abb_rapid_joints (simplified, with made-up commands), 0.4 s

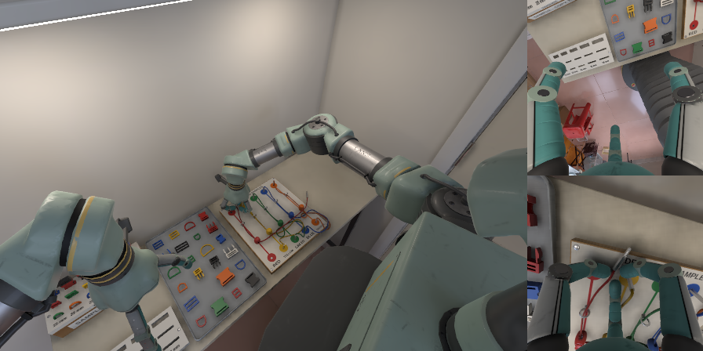R joints 81 31 -109 77 -118 74 -32, 580 -215 776, 9 -2 -100, -47 -88 -3, 16, tips 0 -16 132, 14 8 133, -14 8 132. L joints 110 42 -93 120 -108 112 -48, 404 172 1071, 0 0 -100, 0 -100 0, 142, tips 0 82 147, 71 -41 147, -71 -41 147. Torso joints 365. Base. Camera 159 149 1537, 43 -54 -73, -78 -62 -1
T_ROB_R: MoveAbsJ [81.3,30.7,-109.1,76.9,-118.1,73.7,-32.2], v10, fine, tool0;
T_ROB_R: g_MoveTo 16.0;
T_ROB_R: Set_thumb [0.0,-16.1,132.4];
T_ROB_R: Set_index [14.0,8.0,132.5];
T_ROB_R: Set_middle [-13.6,8.0,131.5];
T_ROB_L: MoveAbsJ [110.4,41.7,-92.7,120.0,-108.1,112.2,-48.4], v10, fine, tool0;
T_ROB_L: g_MoveTo 142.1;
T_ROB_L: Set_thumb [0.0,82.0,146.6];
T_ROB_L: Set_index [71.1,-41.1,146.5];
T_ROB_L: Set_middle [-71.1,-41.0,146.5];
Set_torso [365.3];
Set_base [0.0,0.0,0.0];

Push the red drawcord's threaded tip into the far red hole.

T_ROB_R: MoveAbsJ [81.2,30.6,-109.1,76.5,-117.9,73.8,-32.6], v10, fine, tool0;
T_ROB_R: g_MoveTo 8.0;
T_ROB_R: Set_thumb [0.0,-11.2,132.4];
T_ROB_R: Set_index [10.0,6.0,132.5];
T_ROB_R: Set_middle [-10.4,5.6,132.5];
T_ROB_L: MoveAbsJ [110.4,41.7,-92.7,119.9,-108.1,112.2,-48.5], v10, fine, tool0;
